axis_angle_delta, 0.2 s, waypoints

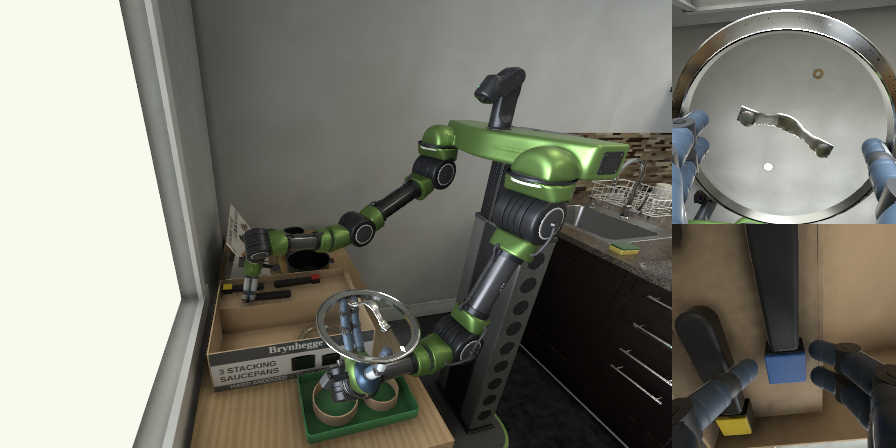R 782 -105 134, 21 -1 -98, 5 100 0, 40, tips 0 -29 146, 12 28 147, -12 28 146. L 554 369 365, 0 0 100, -17 99 0, 122, tips 0 72 147, 12 -67 149, -12 -68 149. Base. Camera 730 784 768, -24 -88 -40, -97 25 3

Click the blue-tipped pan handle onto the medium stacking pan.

right position: 0.0 0.0 -0.5; rotation: 0.41 -0.44 -0.80 0.5; gripper: 4.0; thumb: 0.0 0.0 0.0; index: 0.0 0.0 0.0; middle: 0.0 -0.1 0.0
left position: 0.0 0.0 0.1; gripper: 12.6; thumb: 0.0 2.7 -1.6; index: 0.0 -2.3 -1.1; middle: 0.0 -2.3 -1.1
base: 0.0 0.0 0.0
